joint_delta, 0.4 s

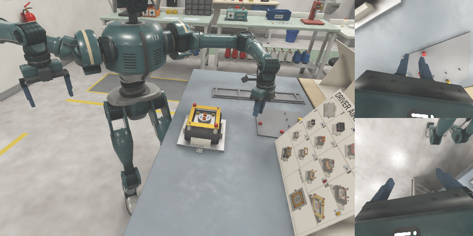R joints 41 115 -20 132 -61 94 -161, 250 -379 235, 0 0 -100, -18 98 0, 110. L joints 89 64 -91 92 -90 88 -139, 478 378 87, 0 -1 -100, -24 97 -1, 27. Torso joints 382. Base. Camera 1041 -315 604, -73 39 -56, 46 89 1

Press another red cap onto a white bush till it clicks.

L454522491459484449425500 B500500500
